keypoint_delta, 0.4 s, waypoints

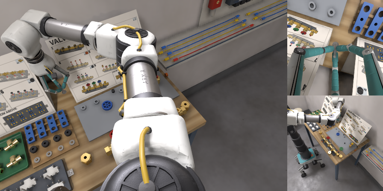R -377 652 524, 0 99 15, -96 4 -29, 5, tips 0 -9 199, 8 4 199, -7 4 199. Base. Camera 769, -3 81 59, 100 3 0

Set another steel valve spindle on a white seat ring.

R672486427485501501500500493t500510497i487492494m513493495 B500500500
